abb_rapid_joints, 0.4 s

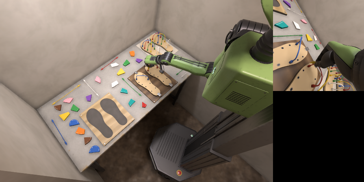R joints -4 14 90 -43 -2, 483 -287 103, 11 -26 -96, 99 7 10, 0, tips 15 39 125, 17 54 126, 6 45 66, -10 42 58. Torso joints 918. Base. Camera 226 456 1105, 21 -44 -87, -89 -45 1
MoveAbsJ [-3.9,13.9,90.4,-43.0,-2.3], vmax, fine, tool0;
g_MoveTo 0.0;
Set_thumb [15.1,39.2,125.5];
Set_index [16.5,54.3,126.4];
Set_middle [6.3,44.6,65.5];
Set_ring [-9.8,41.6,58.2];
Set_torso [918.0];
Set_base [0.0,0.0,0.0];

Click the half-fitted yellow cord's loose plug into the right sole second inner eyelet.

MoveAbsJ [-8.2,13.3,92.3,-35.0,-19.0], vmax, fine, tool0;
Set_thumb [15.8,50.0,122.2];
Set_index [18.1,43.3,123.3];
Set_middle [6.3,44.7,65.5];
Set_ring [-9.8,41.9,57.8];
